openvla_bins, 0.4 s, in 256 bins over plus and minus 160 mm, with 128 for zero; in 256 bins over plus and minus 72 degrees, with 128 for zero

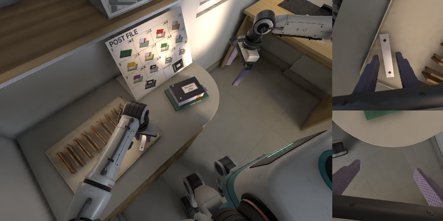R 327 -188 756, -4 45 89, -6 -89 45, 121. L -100 121 671, -5 45 89, -99 -17 3, 38. Camera 1507, 5 -45 -89

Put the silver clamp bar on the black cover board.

128 128 128 128 128 128 241 128 132 135 128 128 128 75
